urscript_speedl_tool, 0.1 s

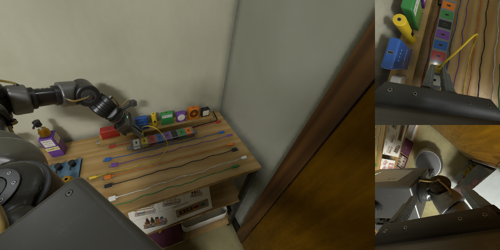R 269 80 -161, -14 99 -6, 91 10 -40, 110. L -221 545 548, 48 87 15, 32 -1 -95, 16. Base. Head 34 42. Camera 628, 0 67 74, 100 0 0

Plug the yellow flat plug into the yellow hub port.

speedl(in_tool([0.000, 0.000, 0.000, 0.00, 0.00, 0.00]), a=5) # right
rq_move(0) # right
speedl(in_tool([-0.016, 0.003, 0.021, 0.00, 0.00, 0.00]), a=5) # left
rq_move(255) # left
set_base([0.000, 0.000, 0.00])
set_head([0.00, 0.00])
